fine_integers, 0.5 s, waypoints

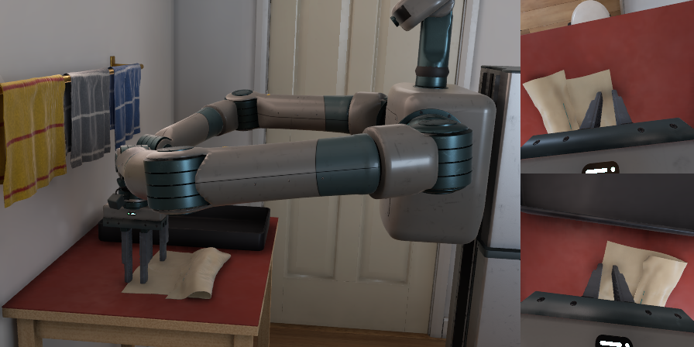R 653 -85 14, 0 0 -100, -100 0 0, 23. L 658 51 14, 0 0 -100, 100 0 0, 23. Base. Camera 272 1220 539, 10 -97 -23, -99 -11 3
65286,-8543,1350,22224,-22138,-19,2263,65838,5089,1406,-22196,-22179,-36,2313,0,0,0

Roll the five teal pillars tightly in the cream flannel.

65201,-8538,938,22229,-22143,-5,2264,65773,5084,840,-22206,-22182,-43,2313,-9,-2,0
